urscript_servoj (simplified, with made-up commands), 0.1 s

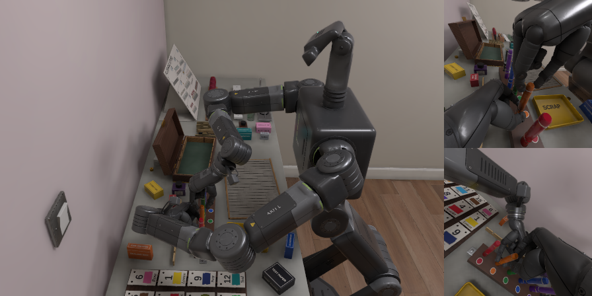R joints 83 4 -91 111 45 -97 98, 380 94 151, 0 0 -100, 99 11 0, 9, tips 15 30 124, 16 63 126, 7 44 65, -10 41 59, -22 41 53. L joints 64 28 -77 64 125 -91 -42, 384 96 71, -75 -1 -67, -1 100 0, 4, tips 15 -33 124, 16 -58 125, 7 -45 62, -10 -42 56, -22 -42 51. Torso joints 313. Base. Camera 310 999 980, 1 -83 -56, -100 -2 2
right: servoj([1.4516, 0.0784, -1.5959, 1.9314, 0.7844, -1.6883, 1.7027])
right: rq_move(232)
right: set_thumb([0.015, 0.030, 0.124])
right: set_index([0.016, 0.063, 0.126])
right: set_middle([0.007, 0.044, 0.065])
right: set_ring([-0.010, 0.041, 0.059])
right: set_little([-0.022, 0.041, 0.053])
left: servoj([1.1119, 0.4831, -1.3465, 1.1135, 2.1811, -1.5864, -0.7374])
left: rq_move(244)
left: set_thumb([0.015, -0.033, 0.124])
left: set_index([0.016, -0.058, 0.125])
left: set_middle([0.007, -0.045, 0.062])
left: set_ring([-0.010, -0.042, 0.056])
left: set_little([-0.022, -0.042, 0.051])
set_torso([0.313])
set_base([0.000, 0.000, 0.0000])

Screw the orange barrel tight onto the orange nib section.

right: servoj([1.4513, 0.0733, -1.5958, 1.9254, 0.7840, -1.6877, 1.7019])
right: set_index([0.015, 0.064, 0.126])
right: set_middle([0.007, 0.044, 0.069])
right: set_ring([-0.010, 0.040, 0.065])
right: set_little([-0.021, 0.039, 0.057])
left: rq_move(255)
left: set_thumb([0.016, -0.037, 0.123])
left: set_index([0.017, -0.054, 0.124])
left: set_middle([0.007, -0.044, 0.065])
left: set_ring([-0.010, -0.042, 0.058])
left: set_little([-0.021, -0.041, 0.053])
